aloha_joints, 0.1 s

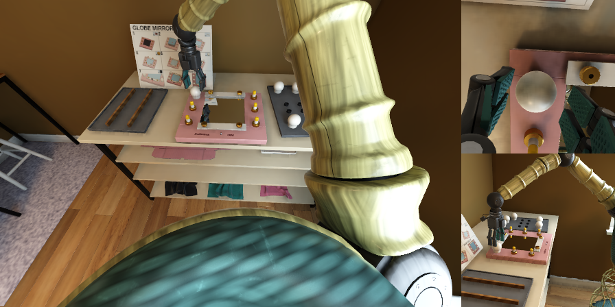R joints 131 4 18 76 -19 -58 55, 891 -106 94, 1 1 -100, -57 -82 -1, 66. Torso joints 460. Base. Head -19 52. Camera 121 -25 521, 58 -20 -79, -33 -95 0
[2.294, 0.062, 0.321, 1.328, -0.325, -1.017, 0.954, 0.59, 0.460, 0.000, 0.000, 0.000, -0.333, 0.913]

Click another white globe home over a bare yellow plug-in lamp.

[2.336, 0.095, 0.326, 1.328, -0.335, -1.068, 0.938, 0.59, 0.459, 0.000, 0.000, 0.000, -0.332, 0.913]
